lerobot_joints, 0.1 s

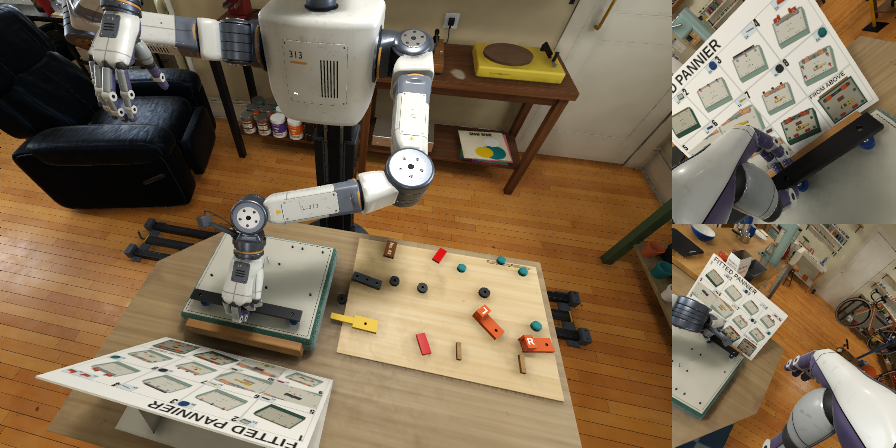R joints 114 69 -68 128 -88 101 -122, 408 -266 450, 0 0 -100, 100 0 0, 96, tips 15 -12 123, 21 106 124, 4 106 125, -13 107 122, -28 104 102. L joints 73 9 -86 77 37 -74 74, 639 -49 110, 1 0 -100, -100 1 -1, 19, tips 15 -31 124, 24 -65 125, 6 -65 125, -10 -43 56, -22 -42 51. Torso joints 784. Base. Camera 889 216 772, -61 -14 -78, -21 98 -1
{"right_j1.pos": 114.0, "right_j2.pos": 69.3, "right_j3.pos": -68.0, "right_j4.pos": 127.9, "right_j5.pos": -87.5, "right_j6.pos": 100.6, "right_j7.pos": -121.9, "right_grip.pos": 100, "right_thumb_x.pos": 15.0, "right_thumb_y.pos": -12.0, "right_thumb_z.pos": 123.1, "right_index_x.pos": 21.1, "right_index_y.pos": 105.7, "right_index_z.pos": 124.2, "right_middle_x.pos": 4.0, "right_middle_y.pos": 106.3, "right_middle_z.pos": 125.3, "right_ring_x.pos": -12.5, "right_ring_y.pos": 106.7, "right_ring_z.pos": 121.6, "right_little_x.pos": -28.1, "right_little_y.pos": 104.4, "right_little_z.pos": 102.2, "left_j1.pos": 72.7, "left_j2.pos": 8.6, "left_j3.pos": -86.2, "left_j4.pos": 76.8, "left_j5.pos": 37.0, "left_j6.pos": -74.1, "left_j7.pos": 73.7, "left_grip.pos": 20, "left_thumb_x.pos": 15.1, "left_thumb_y.pos": -30.8, "left_thumb_z.pos": 123.8, "left_index_x.pos": 23.6, "left_index_y.pos": -64.9, "left_index_z.pos": 125.2, "left_middle_x.pos": 6.1, "left_middle_y.pos": -64.9, "left_middle_z.pos": 124.6, "left_ring_x.pos": -10.0, "left_ring_y.pos": -43.0, "left_ring_z.pos": 55.8, "left_little_x.pos": -21.9, "left_little_y.pos": -41.5, "left_little_z.pos": 51.1, "t1.pos": 784.4, "forward.pos": 0.0, "left.pos": 0.0, "turn_left.pos": 0.0}

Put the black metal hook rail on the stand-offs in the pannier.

{"right_j1.pos": 114.0, "right_j2.pos": 69.3, "right_j3.pos": -68.0, "right_j4.pos": 128.0, "right_j5.pos": -87.5, "right_j6.pos": 100.6, "right_j7.pos": -122.0, "right_grip.pos": 100, "right_thumb_x.pos": 14.9, "right_thumb_y.pos": -12.0, "right_thumb_z.pos": 123.1, "right_index_x.pos": 21.1, "right_index_y.pos": 105.6, "right_index_z.pos": 124.3, "right_middle_x.pos": 3.9, "right_middle_y.pos": 106.3, "right_middle_z.pos": 125.3, "right_ring_x.pos": -12.6, "right_ring_y.pos": 106.7, "right_ring_z.pos": 121.6, "right_little_x.pos": -28.1, "right_little_y.pos": 104.4, "right_little_z.pos": 102.2, "left_j1.pos": 72.6, "left_j2.pos": 8.4, "left_j3.pos": -86.2, "left_j4.pos": 76.6, "left_j5.pos": 36.8, "left_j6.pos": -74.1, "left_j7.pos": 73.8, "left_grip.pos": 4, "left_thumb_x.pos": 16.2, "left_thumb_y.pos": -47.2, "left_thumb_z.pos": 118.8, "left_index_x.pos": 22.5, "left_index_y.pos": -56.9, "left_index_z.pos": 123.0, "left_middle_x.pos": 5.8, "left_middle_y.pos": -56.9, "left_middle_z.pos": 121.7, "left_ring_x.pos": -10.2, "left_ring_y.pos": -43.3, "left_ring_z.pos": 55.6, "left_little_x.pos": -21.2, "left_little_y.pos": -40.7, "left_little_z.pos": 51.8, "t1.pos": 784.4, "forward.pos": 0.0, "left.pos": -0.1, "turn_left.pos": 0.0}
